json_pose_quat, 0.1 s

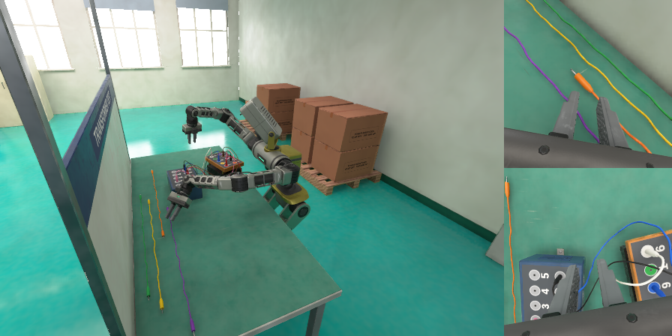R 450 -338 262, 5 -20 -98, -97 -26 0, 24. L 682 134 59, 64 48 -60, 62 -78 3, 24. Base. Camera 734 1214 858, -37 -81 -46, -91 41 2
{"right": {"position": [0.450, -0.338, 0.262], "rotation": [0.065, 0.789, -0.605, 0.083], "gripper": 0.024}, "left": {"position": [0.682, 0.134, 0.059], "rotation": [0.135, -0.841, -0.301, -0.429], "gripper": 0.024}, "base": [0.000, 0.000, 0.000]}

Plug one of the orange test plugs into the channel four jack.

{"left": {"position": [0.682, 0.135, 0.049], "rotation": [0.151, -0.839, -0.288, -0.436]}}
